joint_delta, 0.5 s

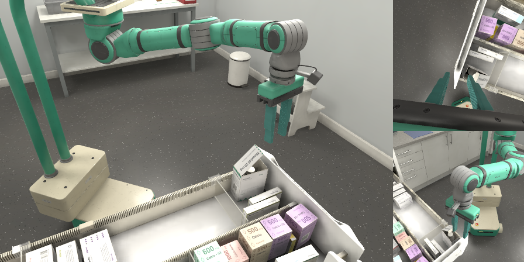R joints -2 103 82 49 86 100 166, 778 -296 207, 8 -4 -100, -56 -83 -1, 46. Camera 769 -1006 703, -25 77 -59, 95 31 1

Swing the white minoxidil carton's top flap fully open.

R466472496609504456487500
